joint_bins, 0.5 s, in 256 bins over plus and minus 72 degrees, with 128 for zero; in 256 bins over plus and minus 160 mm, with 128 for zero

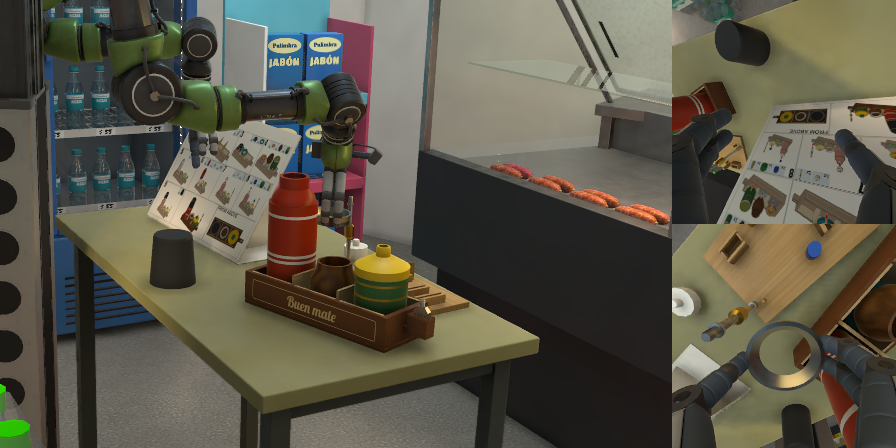R joints -15 3 90 38 -79 110, 472 -45 152, -3 1 -100, -14 -99 -1, 66, tips 0 -41 145, 12 41 147, -12 42 147. L joints 1 -38 132 -15 -96 -80, 230 193 204, 10 -42 -90, -19 88 -43, 104, tips 0 61 145, 12 -60 147, -12 -60 147. Torso joints 827. Base. Camera 212 -1893 666, 14 95 -28, 99 -13 5

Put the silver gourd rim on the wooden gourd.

153 127 137 129 118 124 104 128 128 128 128 128 128 128 128 128 128 128 128 128 128 128 211 128 128 128 128 128 128 128 128 128 128 128 128 128
